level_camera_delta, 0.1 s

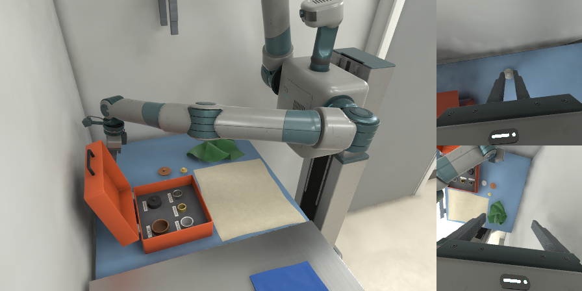R -169 235 1069, 0 100 0, -39 0 92, 128. L -386 697 837, -20 98 -6, -32 0 95, 23. Base. Camera 749, 1 57 82, 100 -2 0

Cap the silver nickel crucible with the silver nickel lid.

R500500500500500500500 L500504500 B500500500
